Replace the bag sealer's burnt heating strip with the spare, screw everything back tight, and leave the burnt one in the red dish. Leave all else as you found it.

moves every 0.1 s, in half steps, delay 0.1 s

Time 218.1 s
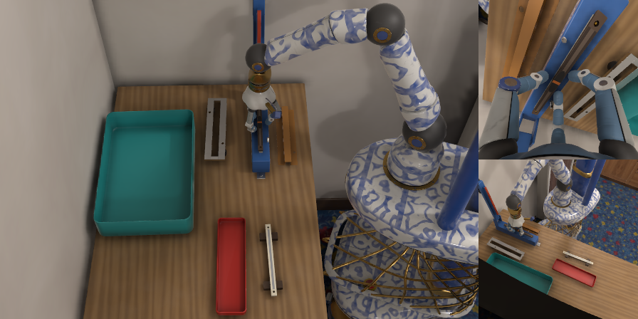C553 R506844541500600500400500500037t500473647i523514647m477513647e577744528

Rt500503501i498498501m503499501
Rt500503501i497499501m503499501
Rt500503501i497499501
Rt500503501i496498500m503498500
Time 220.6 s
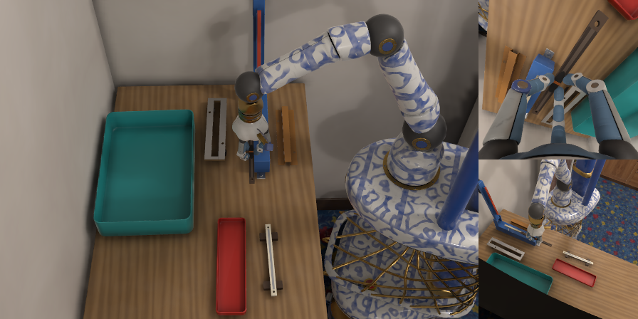C553 R499834504500600501400500500017t500484649i514509647m486509648e574744517

R480506393
R480508393498500501500
R480510395
R481512396
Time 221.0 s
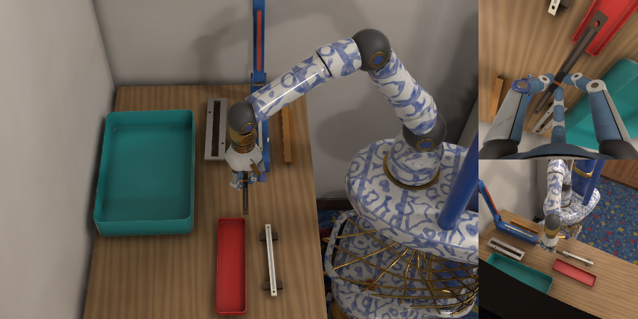C553 R495836481501600501400501501017t500484649i514509647m486509648e566748510

R480514395
R481518392
R480520395
R482524398
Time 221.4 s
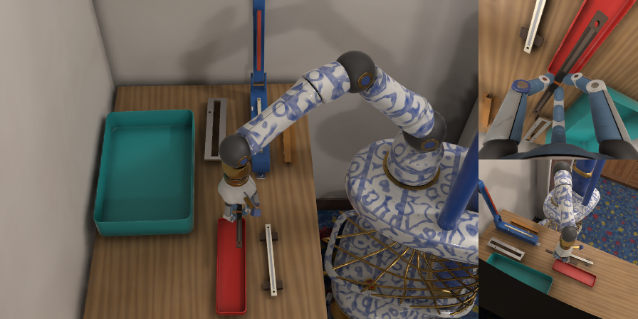C553 R490839459501600501400501501017t500484649i514509647m486509648e557756499

R484528406
R486532421498502501500
R488532446
R494530468
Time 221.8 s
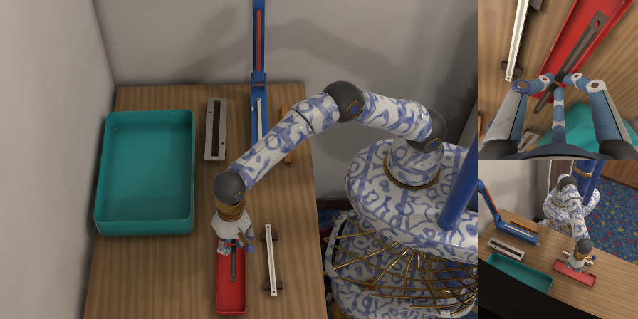C553 R487844439501600501400501501017t500484649i514509647m486509648e551767487

R498518486
hold
hold
hold
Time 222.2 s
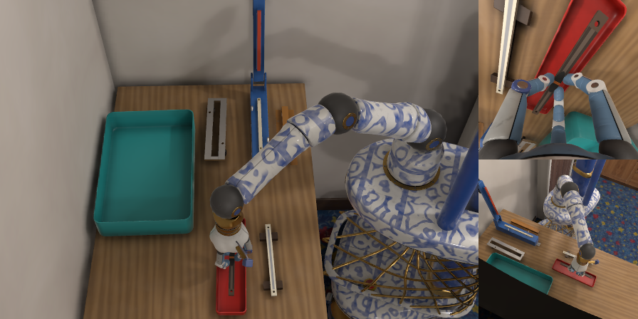C553 R486849435500600500400500502017t500484649i514509647m486509648e549771484

R497506499
R496516500
R496532500
R498540501
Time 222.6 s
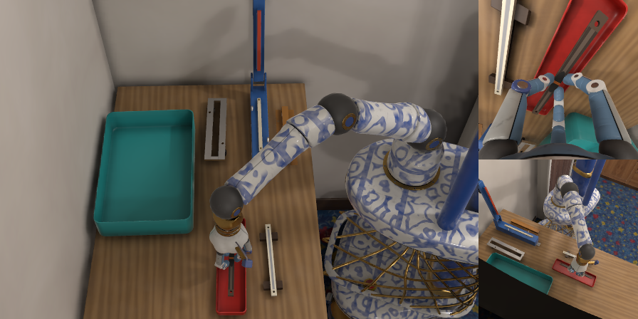C553 R485850435500600500400500502017t500484649i514509647m486509648e548771483

R500538500
R500526500
hold
R500504500
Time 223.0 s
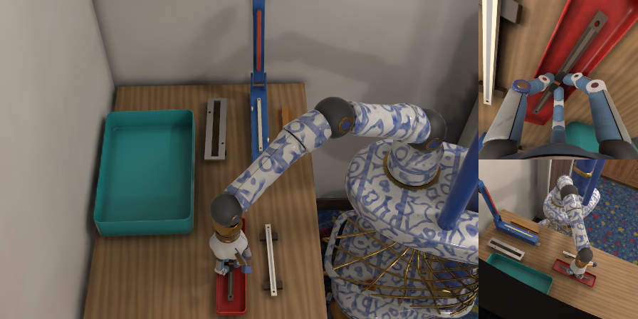C553 R485858435500600500400500502017t500484649i514509647m486509648e547774483

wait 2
Rt500508497i498495498m503495498
Rt500503499i499498499m501498499
Rt500499500i501500500m499500500
Rt500498500i501500500m499500500
Rt500498500i502500500m498500500
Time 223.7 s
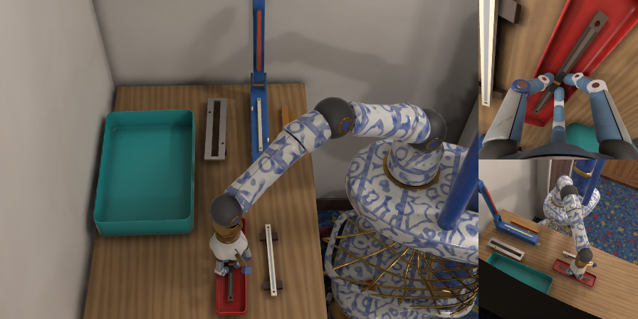C553 R485858435500600500400500502018t500484649i514510647m485510648e547774483

R500498500t500497500i502501500m497501500
R500492500t500493499i506502499m495502499
R500482500t500489498i510504499m491504499
R501470502t500492498i507503499m494502499
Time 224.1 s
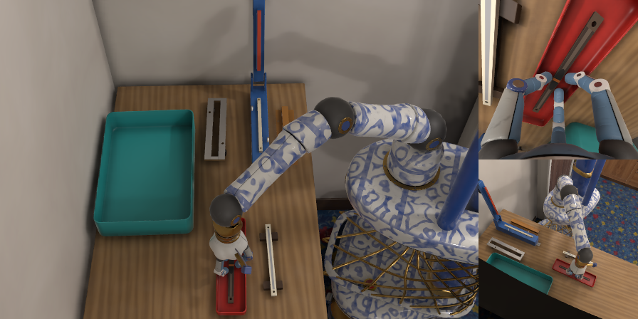C553 R485858435500600500400500502025t500480648i517511647m483511648e547774483

R503460503t500497499i503501500
R520454504500498500500
R540452506t500501500
R569462510500496500500e543436531
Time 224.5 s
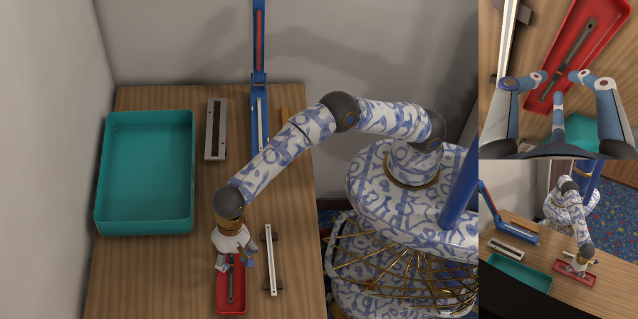C553 R486850435500600500400500501038t500473647i523514646m477514647e549770484

R589478512500496500500e551432534
R590500514500494500500
R580516512
R554526508501496497500
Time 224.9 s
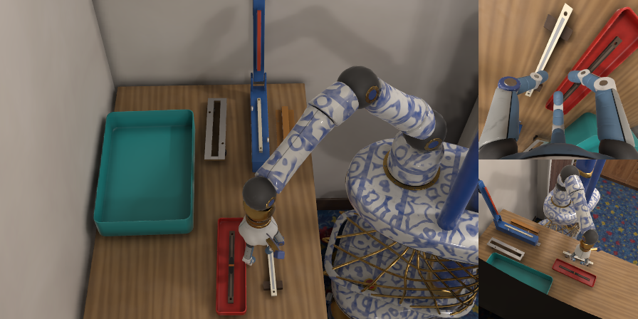C553 R505846438499600500400499497037t500473647i523514646m477514647e559756490

R530528504501496497500
R513520500
hold
hold
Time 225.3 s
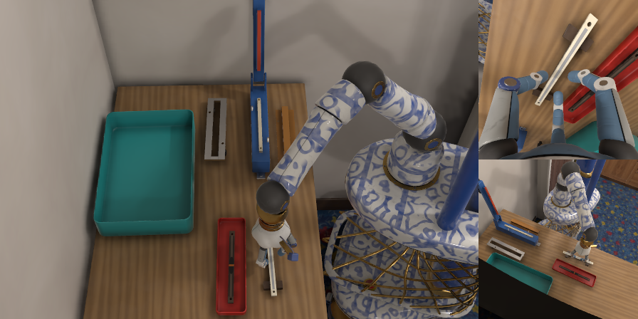C553 R511851439500600500400500495037t500473647i523513646m477514647e562753491

hold
R498508501
R497516499
R497522499
R499524498
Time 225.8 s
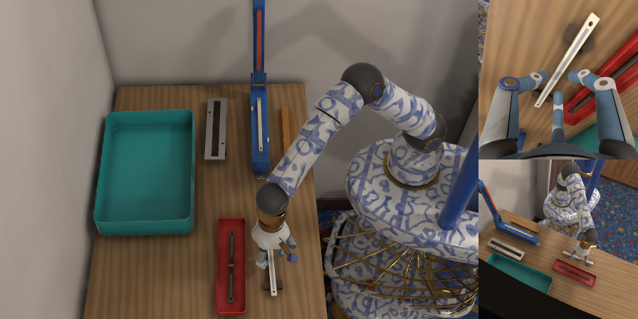C553 R510853438500600500400500495037t500473647i523513646m477514647e562754491

R500522500
R500518500
hold
hold
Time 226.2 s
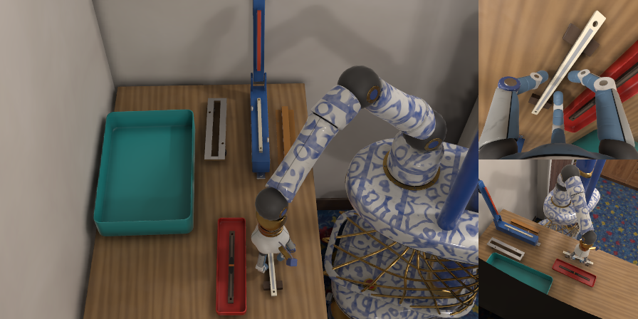C553 R510857438500600500400500495037t500473647i523513646m477514647e560756490

hold
Rt500503501i498498501m502498501
hold
Rt500503501i498498501m503499501
Rt500503501i497499501m503499501
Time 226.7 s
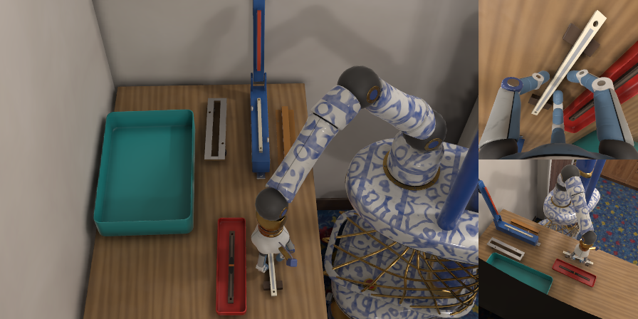C553 R510857438500600500400500495034t500475647i522512647m478512647e560756490

Rt500503501i497499501
Rt500503501i497499500m503498500
Rt500504501i496498500m504498500
Rt500505500i496498499m504498499
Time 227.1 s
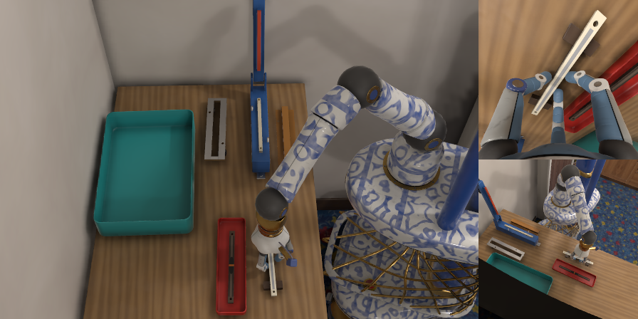C553 R510857438500600500400500495027t500479649i518511648m481511648e560756490

Rt500506499i496497499m504497499
Rt500507498i496497499m504497499
Rt500508498i496497499m504497499
Rt500509496i496496498m504496498
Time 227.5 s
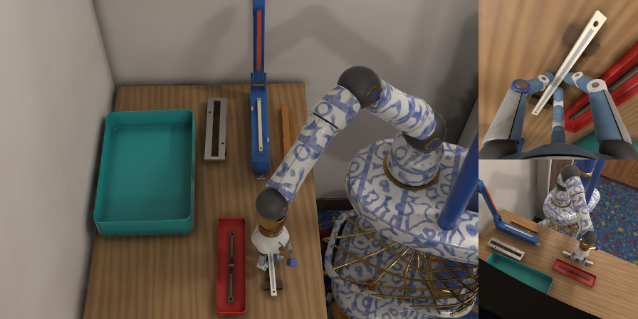C553 R510857438500600500400500495020t500483649i515510648m484510648e560756490

R500498500t500510496i496494498m504495498
R500488500t500511495i496493497m504493497
R499476503
R499464518
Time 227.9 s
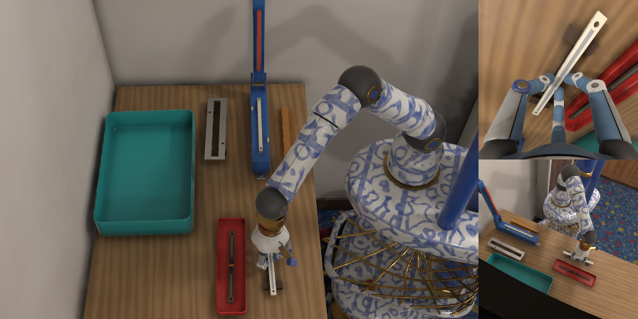C553 R510856438500600500400500495018t500485648i515510648m485510648e560756490

R499454536
R499452564
R496458588500502500500
R494466602
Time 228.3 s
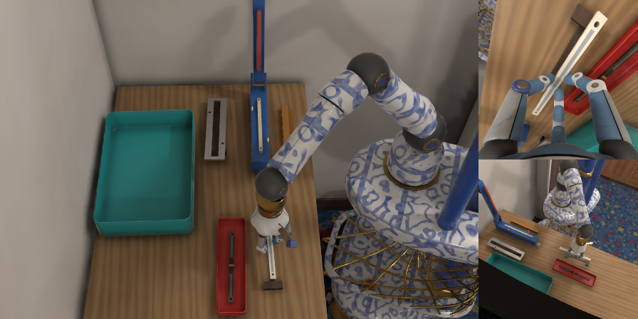C553 R510847448500600500400500495018t500485648i515510648m485510648e565751495

R495470604
R495476604
R495478604
R495482604502502499500
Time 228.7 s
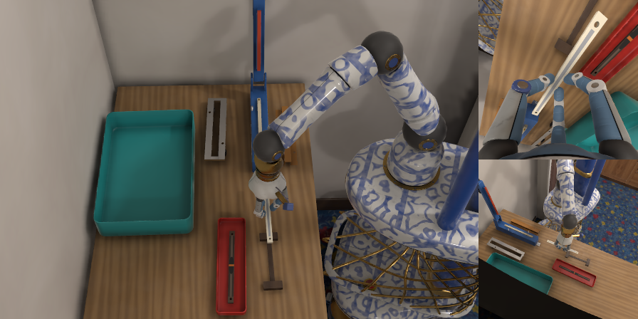C553 R509841470500600499400500496018t500485648i515510648m485510648e573744505

R495484605
R495486605
R496488607
R495490605
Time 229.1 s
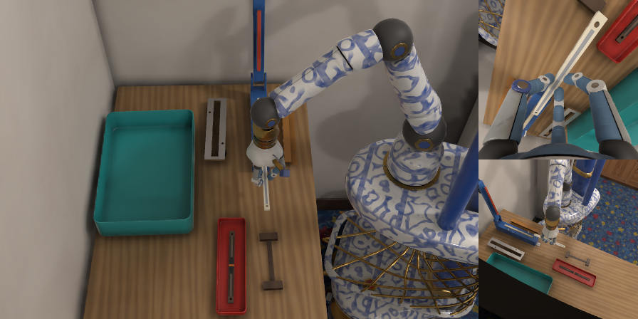C553 R508838492500600500400500497018t500485648i515510648m485510648e579741512

R495492605
R496492607502502499500
R495494605
R494498608
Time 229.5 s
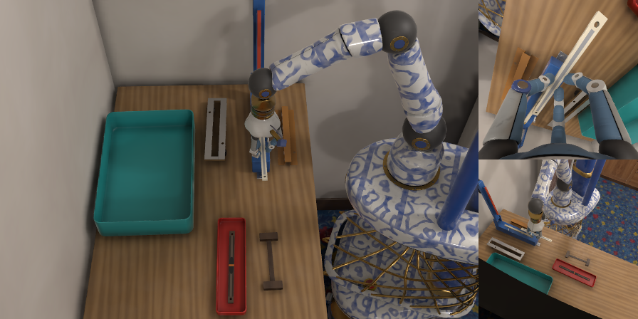C553 R508836514500600500400500498018t500485648i515510648m485510648e582740517

R495502604
R496506597501502502500
R496512583
R497518561
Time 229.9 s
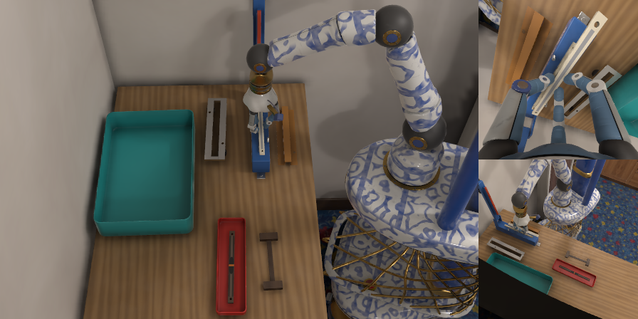C553 R507837535500600499400500499018t500485648i515510648m485510648e581741523

R498520538
R500512520
R501504506
hold
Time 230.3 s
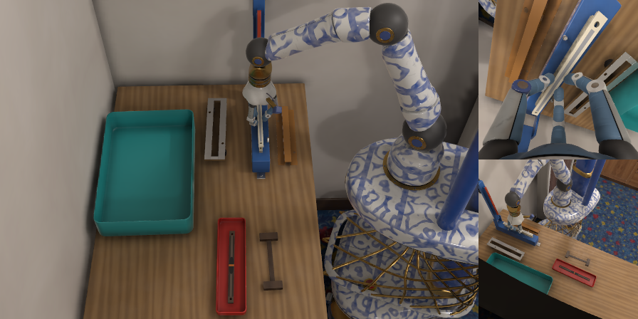C553 R506840542500600499400500499018t500485648i515510648m485510648e579743527

hold
R500500500
R499504498500502500500
R501506497
R501508497
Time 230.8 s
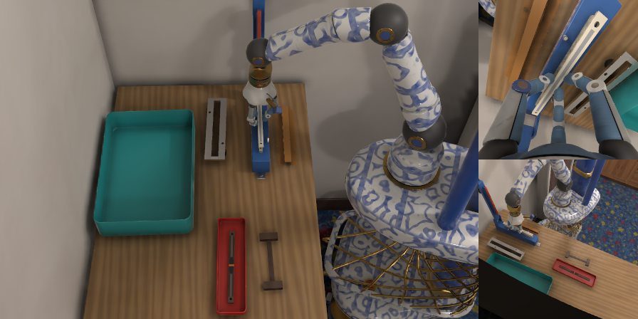C553 R506841542500600500400500499018t500485648i515510648m485510648e579743527

R500508500
R500506500
R500504500
hold
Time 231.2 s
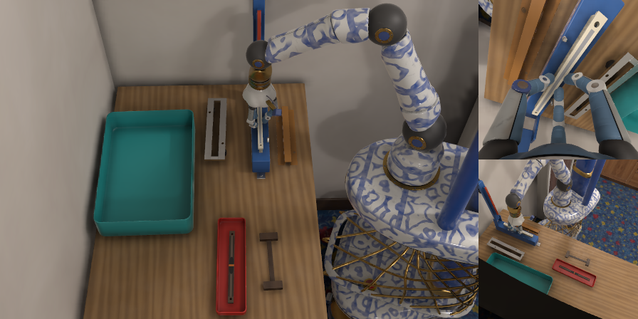C553 R506842541500600500400500500018t500485648i515510648m485510648e578743527

R500504500
hold
R500502500
R500502500e499502507
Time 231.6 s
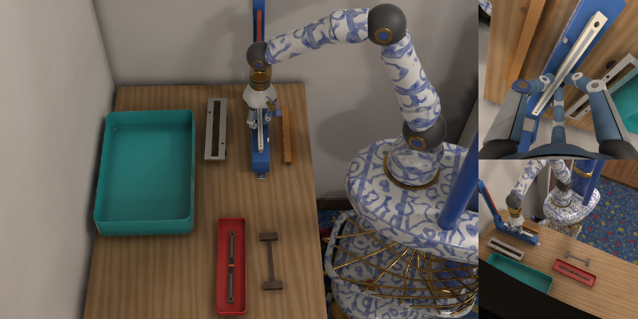C553 R507843541500600500400500500018t500485648i515510648m485510648e578744527

R500504500e500502509
R500506500
R500506500
hold
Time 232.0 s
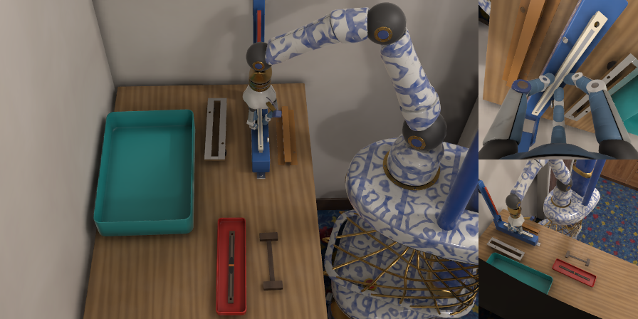C553 R507844541500600500400500500018t500485648i515510648m485510648e578744529

hold
Rt500497500i503501500m497501500
hold
Rt500497499
Rt500497499i503501499m497501499
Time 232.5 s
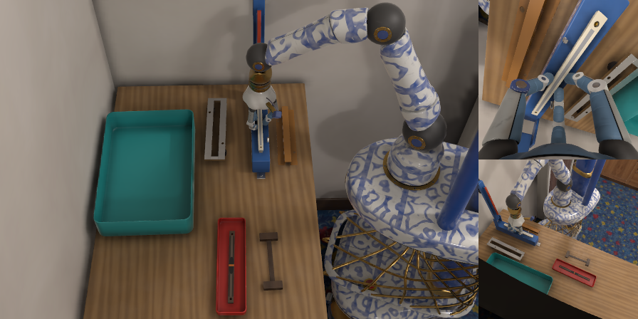C553 R506844541500600500400500500022t500482648i516511648m484511648e578744529

Rt500497499i503502500m497502500
Rt500497499
Rt500496499i502501500m498501500
Rt500496500i502500500
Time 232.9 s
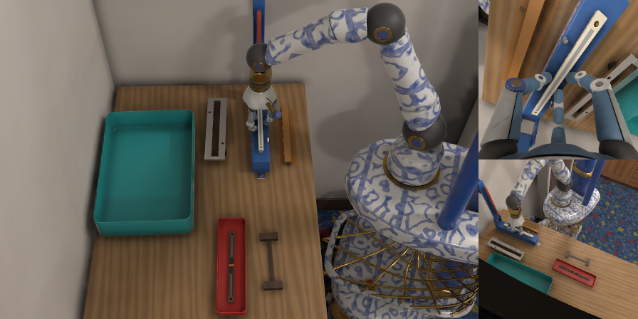C553 R507844541500600500400500500028t500479647i519512647m481512647e578744529

Ri502500499m499500499
Rt500499500
Rm499500500
hold
Rt500498500i502501500m497501500
R500494500t500494500i505503500m494503500
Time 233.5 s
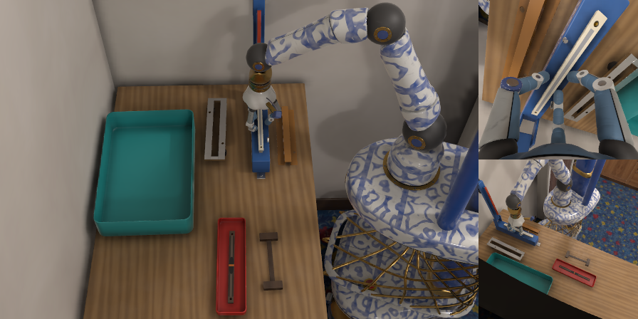C553 R507844541500600500400500500033t500475647i521513646m479513647e578744529

R500488500
R500482500m497502500
R502476499
R511468499
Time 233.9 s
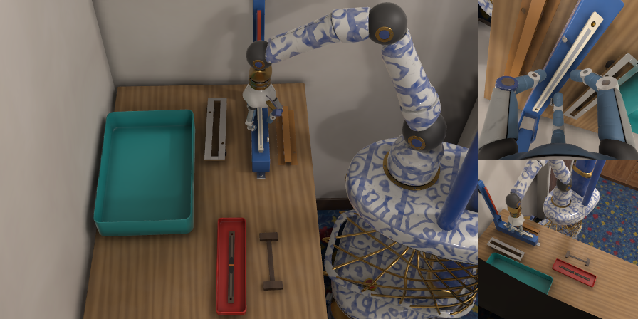C553 R506842541500600500400500500045t500469647i526515647m474515647e578743528

R524464500
R547472501
R566486500
R573508502
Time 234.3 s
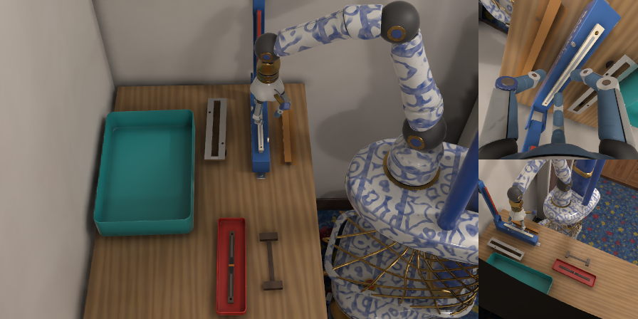C553 R513836541499600500400499500045t500469647i526515647m474515647e585740525

R569528501
R547542503
R527546501501502497500
R509538500
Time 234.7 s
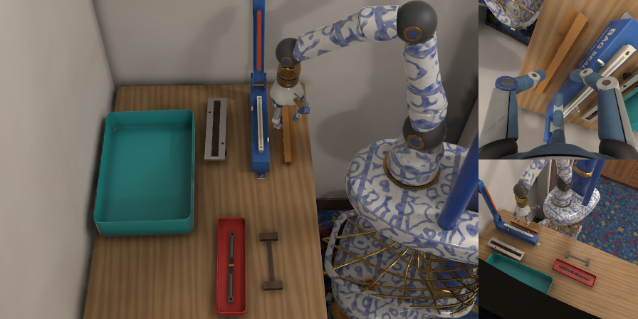C553 R525840541499600500400499500045t500469647i526515647m474515647e593737522

R502532499
R500534500
R500538500
R500526500
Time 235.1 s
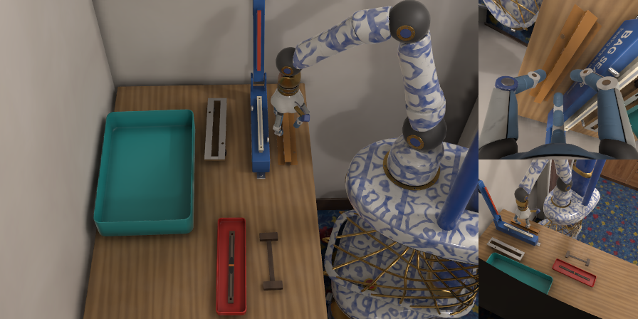C553 R526848541500600500400500500045t500469647i526515647m474515647e590738524

hold
hold
hold
R502508499
R502516499
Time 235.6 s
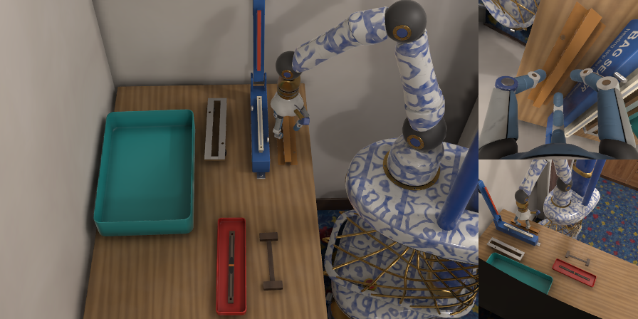C553 R526852541500600500400500500045t500469647i526515647m474515647e588739525

R500522500
R502522499
R502520499
R501516502
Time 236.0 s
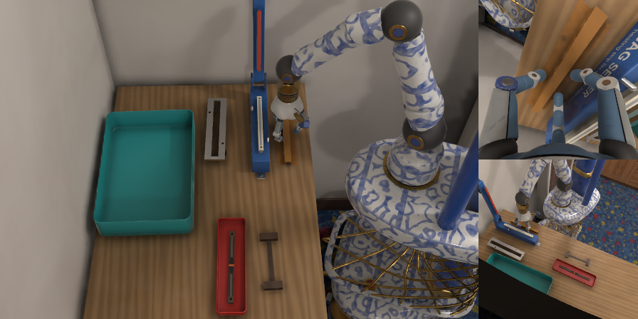C553 R526855541501600500400501500045t500469647i526515647m474515647e586740526

R499510503
R500504500
hold
hold
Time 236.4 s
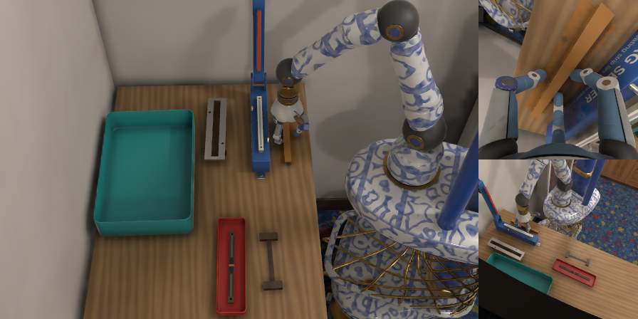C553 R526858542501600500400501500045t500469647i526515647m474515647e585741527

Rt500503501i498498501m502498501
hold
Rt500503501i498498501m502498501
Rt500503501i497499501m503499501
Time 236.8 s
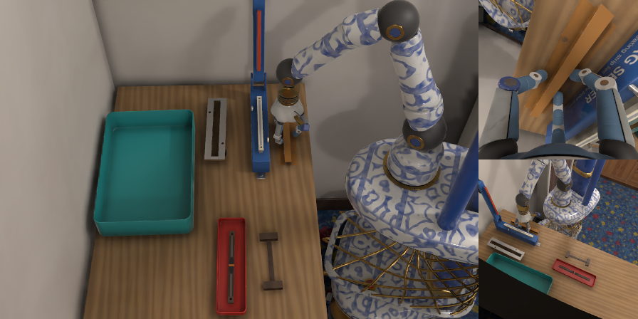C553 R526858541500600500400500500041t500472648i525514647m475514648e585741527

Rt500503501i497499501m503499501
Rt500503501
Rt500504500i497498500m503498500
Rt500505500i497498500m504498500
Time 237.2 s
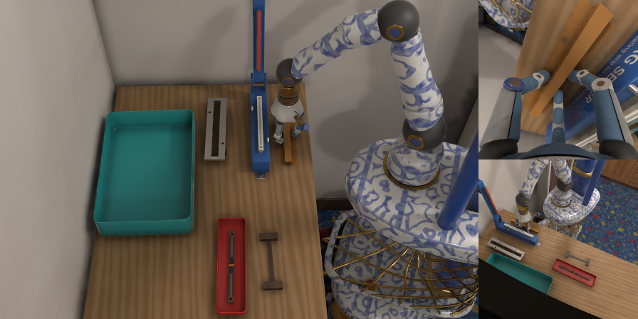C553 R526858541500600500400500500035t500475649i522513649m478513649e585741527

Rt500506500i497498500m504497500
Rt500506499i496498499m504497499
Rt500507498i496497499m505496498
Rt500509497m505496498
Rt500510496
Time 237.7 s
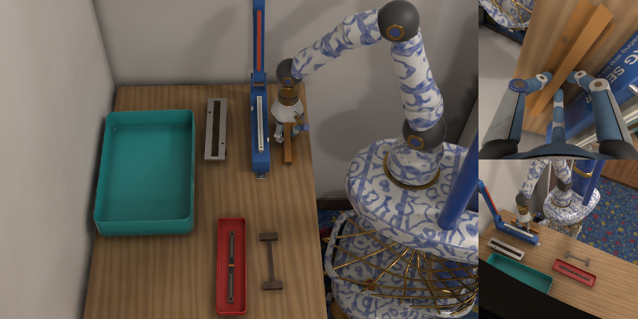C553 R526858541500600500400500500026t500480649i519512648m482512649e585741527

Rt500510495i498497499m503496498
Rt500511495
Rt500510496i499496500m502495499
hold
